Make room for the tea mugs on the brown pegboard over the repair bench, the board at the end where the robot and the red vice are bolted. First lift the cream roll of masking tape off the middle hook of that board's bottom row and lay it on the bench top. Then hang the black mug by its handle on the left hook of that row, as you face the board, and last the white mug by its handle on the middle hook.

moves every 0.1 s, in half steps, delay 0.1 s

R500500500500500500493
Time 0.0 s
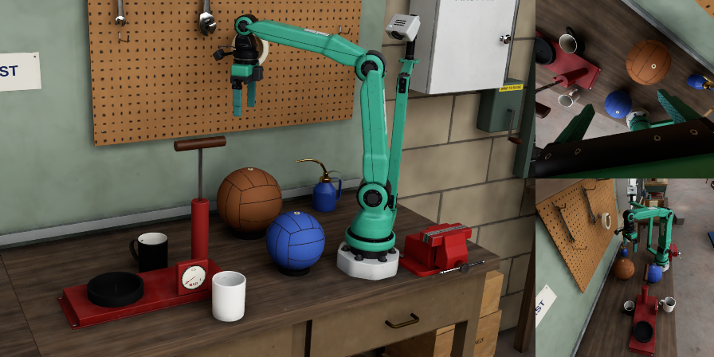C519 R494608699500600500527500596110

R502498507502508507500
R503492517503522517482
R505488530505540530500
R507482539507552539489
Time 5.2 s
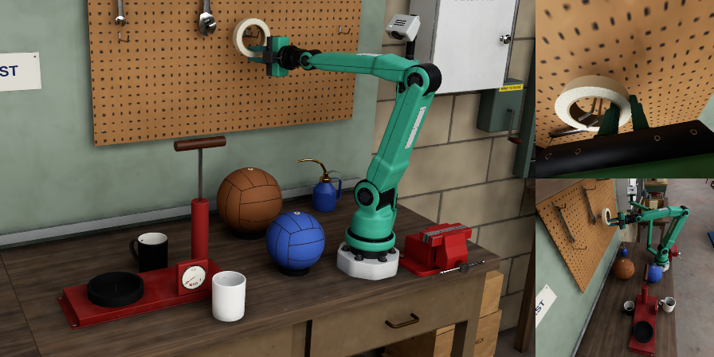C519 R496577751424505564503600495020

R539502427500492500500
R538512418500488497500
R513542416506482479500
R483578421513476457500
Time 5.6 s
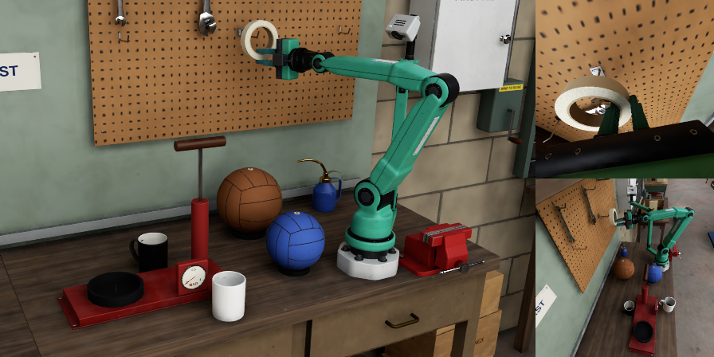C519 R502579738420507560506600496020

R461606425518468440500
R452620425520464434500
R448624427522460433500
R447626431522456433500
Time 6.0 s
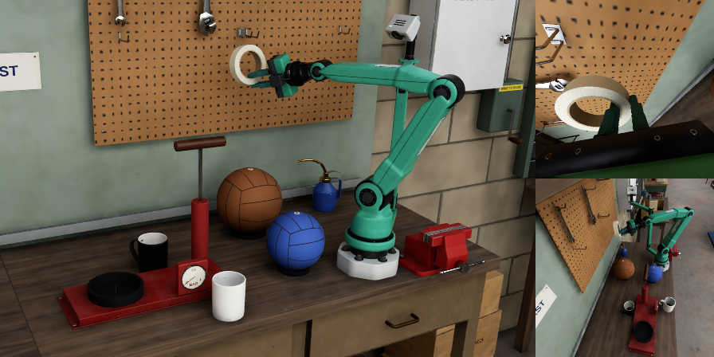C519 R495598726417532545541590513020

R444624440520456431500
R442624445518454432500
R440624452515454432500
R442624457513454433500
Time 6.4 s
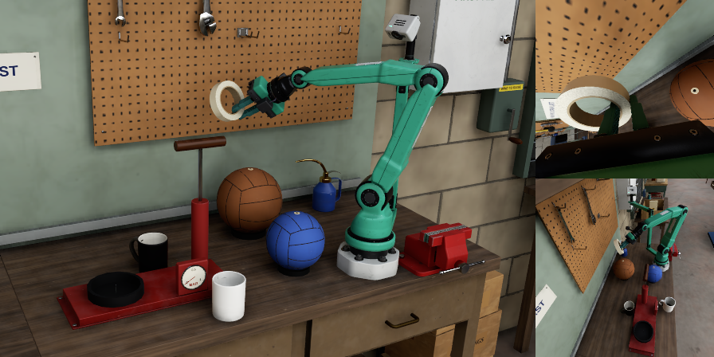C519 R485620716426561529567564537020

R442622459512452435500
R442622462509450435500
R442622465506450435500
R442622468505450436500
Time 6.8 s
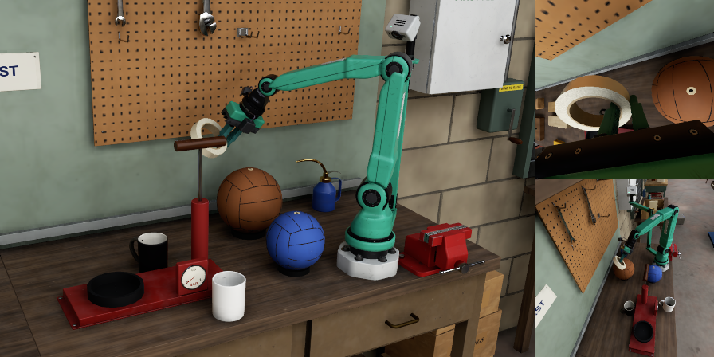C519 R475641710449585515572532561020

R444620469502448439500
R445616471499448439500
R447614472497450442500
R448610473494452442500
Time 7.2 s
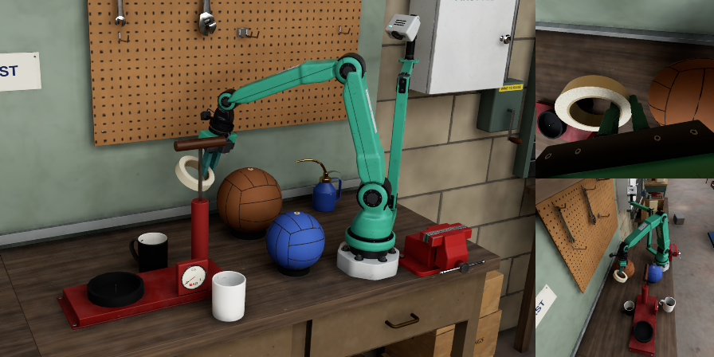C519 R466662705481598504557507582020

R451606476491454445500
R453600478490454449500
R455596480487458452500
R458598483486460457500
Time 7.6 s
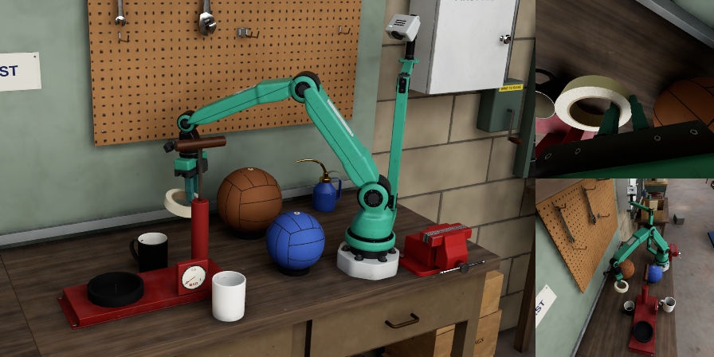C519 R457680701513599498533498594020

R464600486487466461500
R474600490489476473500
R486596495494486483500
R494588500
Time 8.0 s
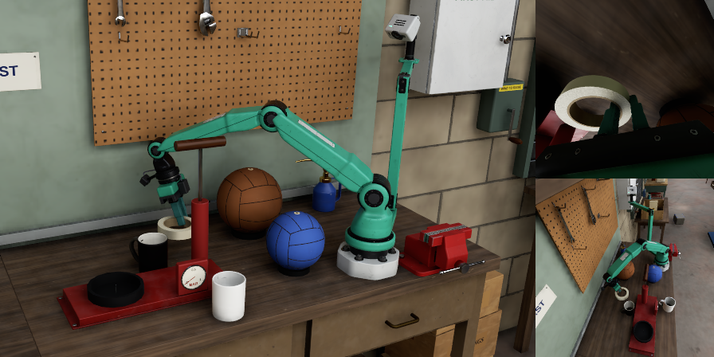C519 R453697699532594495517500599020

R497580500
R499560501
R500540503
R500518503
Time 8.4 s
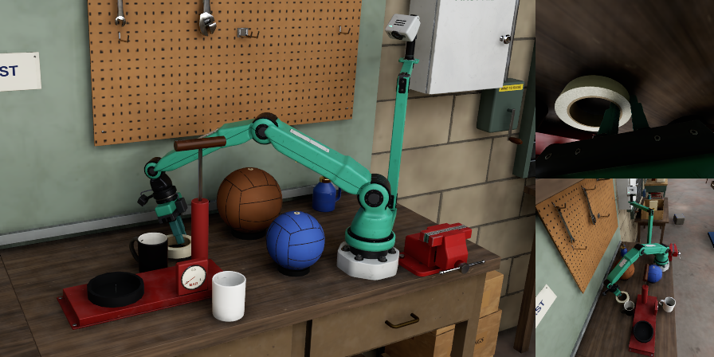C519 R452708699534594495516500599020

hold
hold
R500500500
hold
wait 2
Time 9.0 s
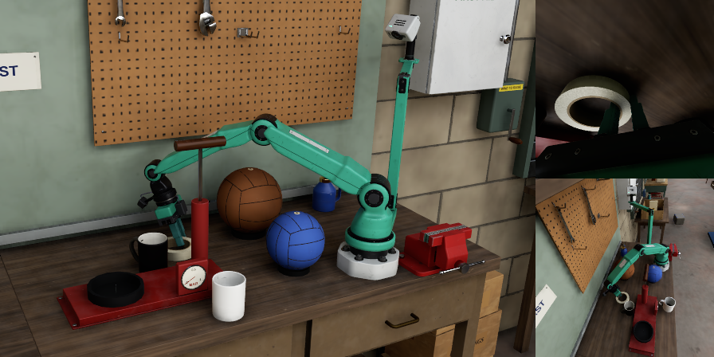C519 R452709699533594495516500599020

R500500503500500500526
hold
hold
hold
R500500500
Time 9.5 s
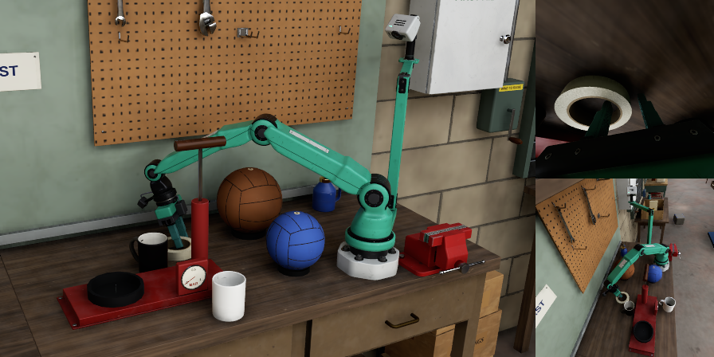C519 R452709699533594494516500599046

hold
R500498500
R500480500
R500456500
R498432496500500503500
R495420487502500504493
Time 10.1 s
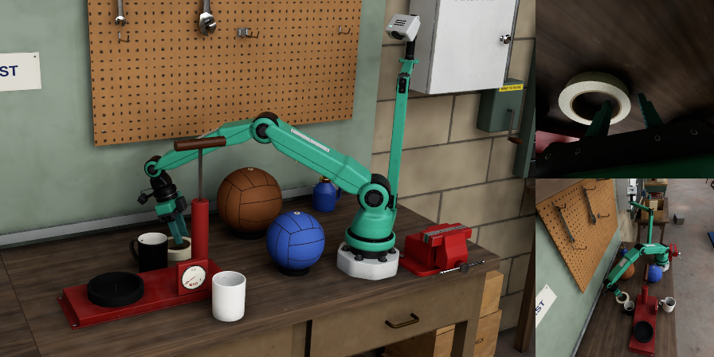C519 R452703699533594495516500599046

R482418464505498513500
R470422439505496521489
R460430416507494528500
R454438405505494530500
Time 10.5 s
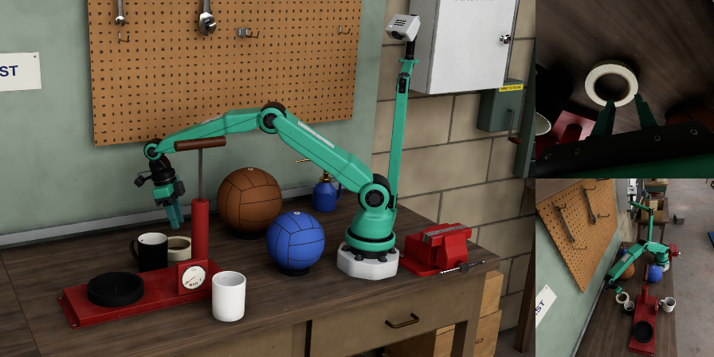C519 R448689690523597498514499599035

R453454398504494531500
R454470397502494530500
R462488406501494525500
R471502426499496521500
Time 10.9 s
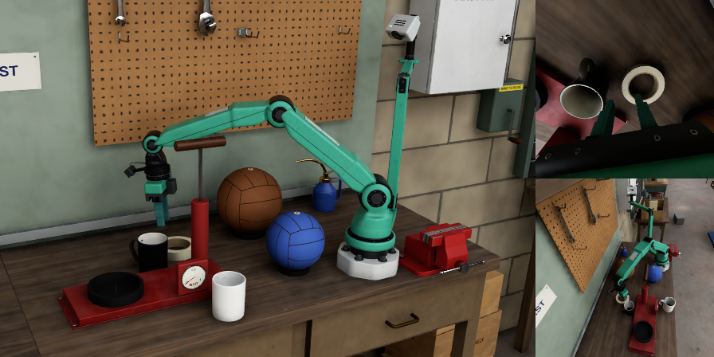C519 R440683673506600500511499599035

R481506453
hold
hold
hold
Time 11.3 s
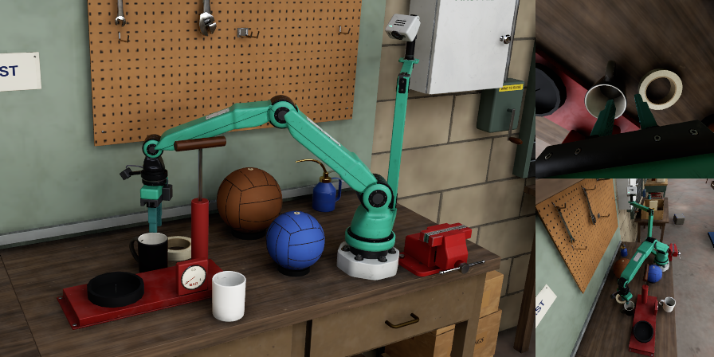C519 R438684667500600500510500599035

hold
R501522499500498500500
R504542496500496500500
R505556494
R503554494
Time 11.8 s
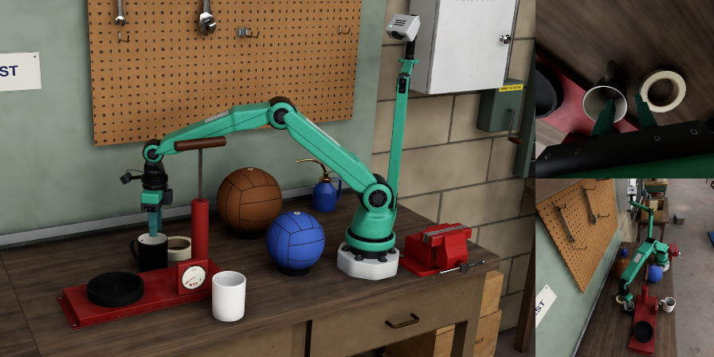C519 R438689666500600500509500600035

R500548497500498500500
R501542499
R500528500
hold
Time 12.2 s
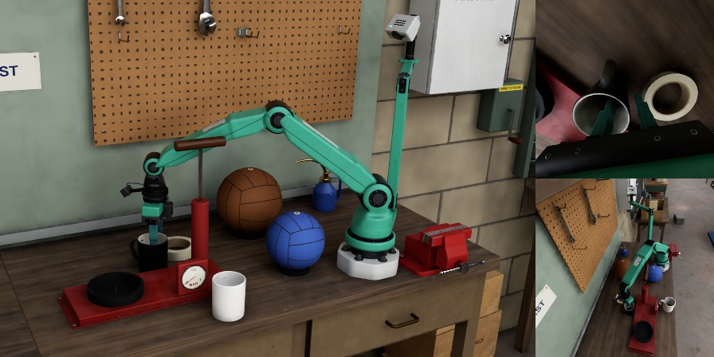C519 R438697666500600500508500600035

hold
R500500500500500500466
hold
R500500500
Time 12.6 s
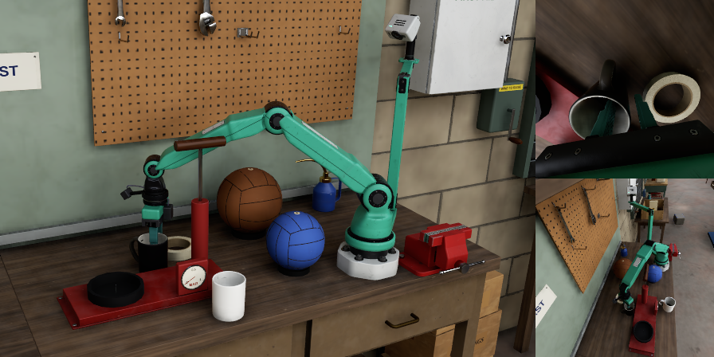C519 R438697666500600500508500600022

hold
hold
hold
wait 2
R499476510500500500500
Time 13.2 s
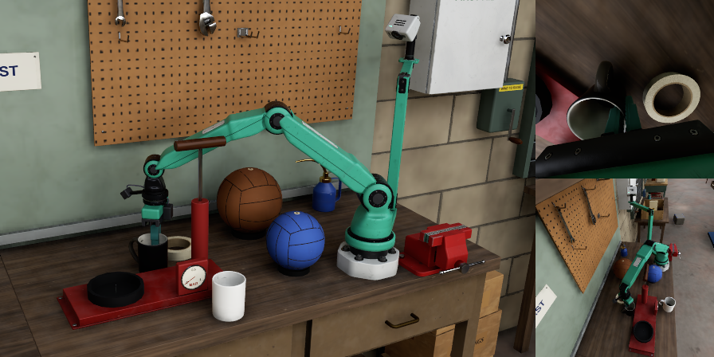C519 R438697666500600500508500600006

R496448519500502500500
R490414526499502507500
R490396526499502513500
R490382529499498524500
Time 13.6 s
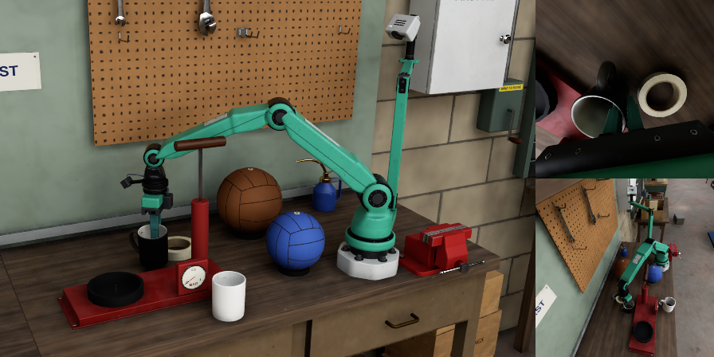C519 R437685669497600500509500600010

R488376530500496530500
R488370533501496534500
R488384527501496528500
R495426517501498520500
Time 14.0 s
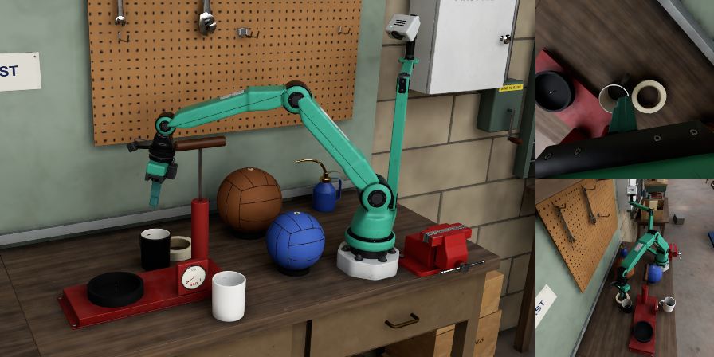C519 R435664674479598500506502600000

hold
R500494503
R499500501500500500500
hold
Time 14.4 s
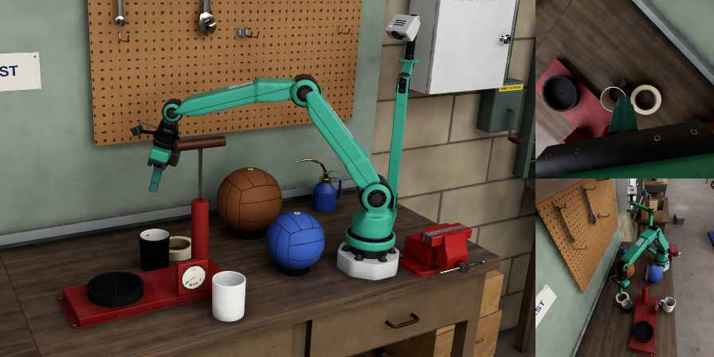C519 R435660675475597500506502600000

hold
hold
R504532496500500492523
R510566490499500480534
R514598485500502470500
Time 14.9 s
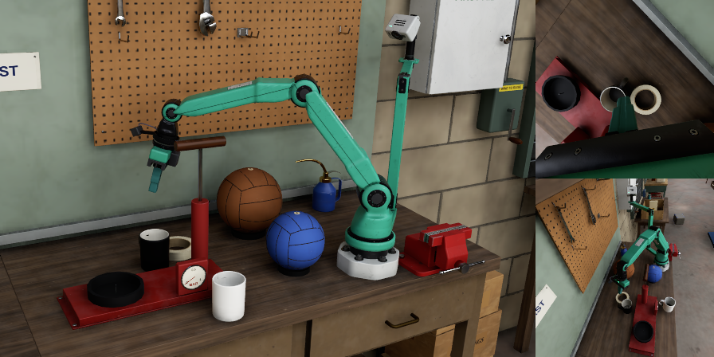C519 R435662675478597500506502600017

R515608484500502467500
R514604485500502470500
R511592488501500479500
R507582493501500487500
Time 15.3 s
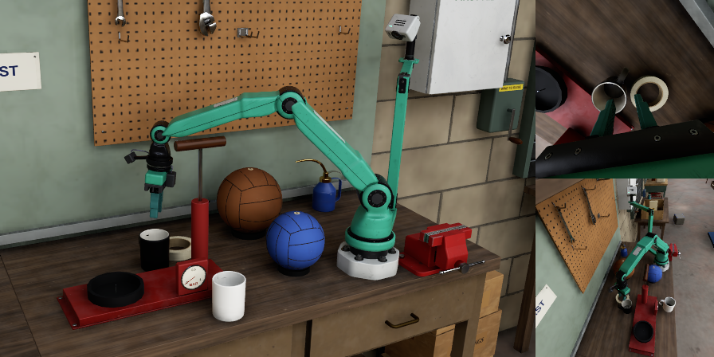C519 R438680673496600500507500600034

R504576496
R501572499500500497500
R500562500
R500542500
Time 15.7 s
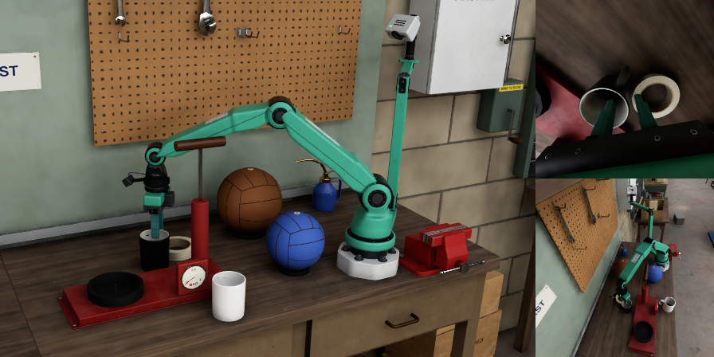C519 R438693672500600500507500600034

hold
hold
R500500500500500500466
hold
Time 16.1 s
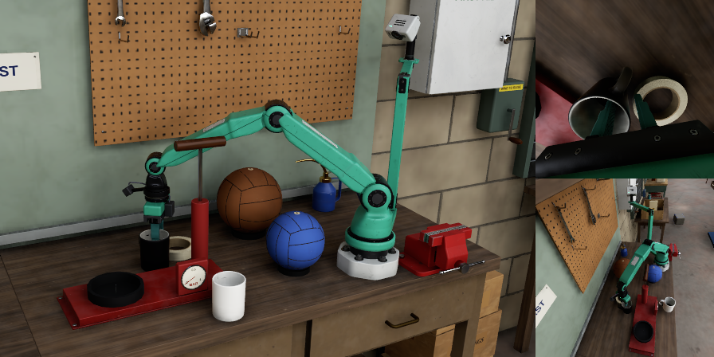C519 R438697672500600500507500600034

hold
hold
hold
hold
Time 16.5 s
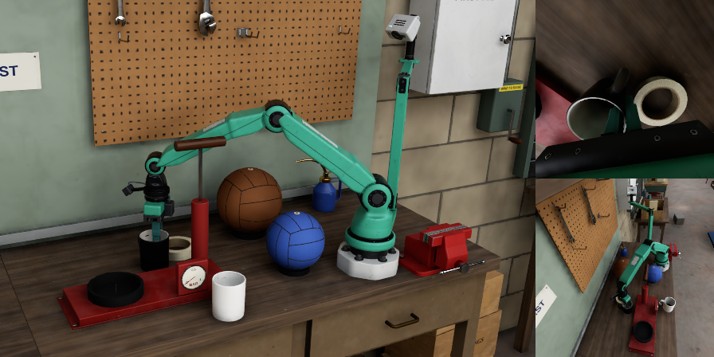C519 R438697672500600500507500600006

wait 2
R501476501
R501446501500500500500
R494412503500498508500
R490392507501496517500
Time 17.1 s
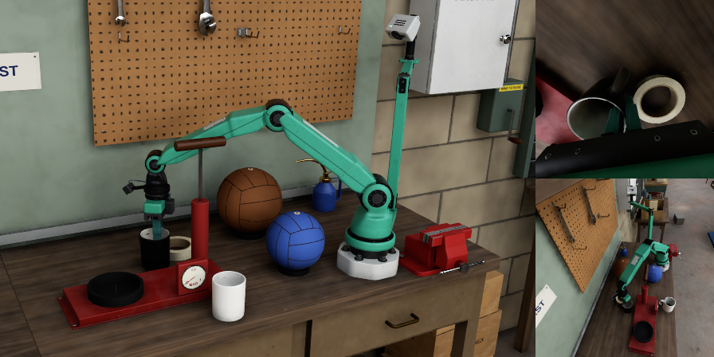C519 R438692672500600500507500600006

R486378512499492527500
R484370515500490535500
R482364516501488540500
R481362518503488541500
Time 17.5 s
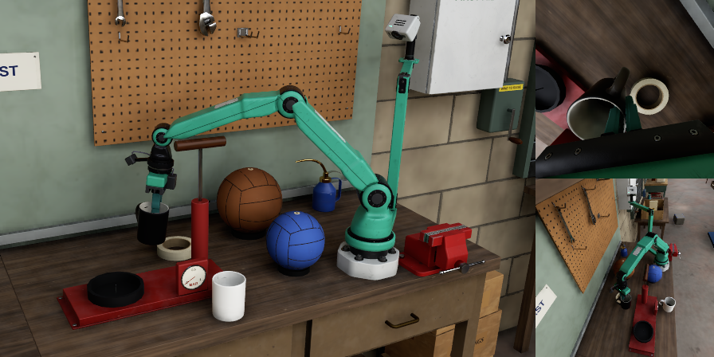C519 R436672674484599500502501600006

R482362519503488541500
R482362519506490541500
R484362518506490541500
R481360518506490541500
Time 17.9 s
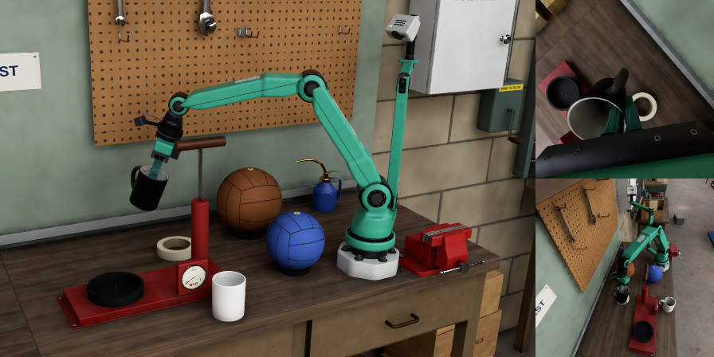C519 R433648678460592500496498600006

R482360519508490541500
R484360520508492541500
R484360520508492541500
R484360523510494542500
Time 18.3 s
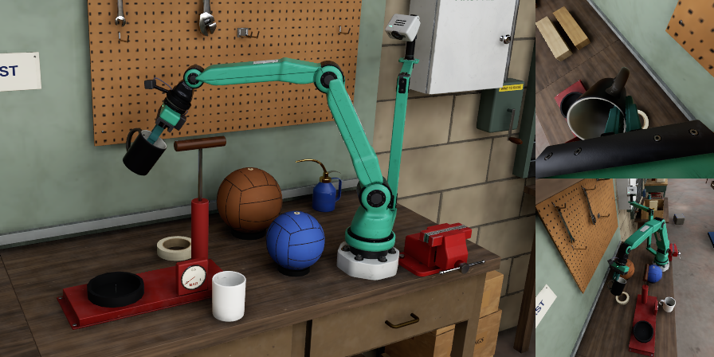C519 R430624681439580502491491599006

R484360526511494541500
R484360529511496541500
R484360532511498541500
R486362536513498539500
